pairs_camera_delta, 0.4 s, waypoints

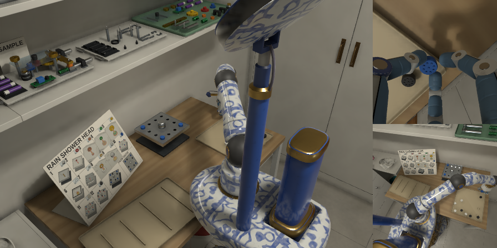R 201 -71 1901, -6 73 68, 48 -58 66, 21, tips 0 -20 147, 13 8 145, -18 11 147. Base. Camera 1118, -2 -81 -59

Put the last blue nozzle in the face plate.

position x=-149 y=-19 z=-59 rotation rx=-0.5 ry=-18.2 rz=-13.2 grip=-15 thumb thumb_x=+0 thumb_y=+3 thumb_z=-1 index index_x=+0 index_y=+0 index_z=+0 middle middle_x=+3 middle_y=-4 middle_z=-1
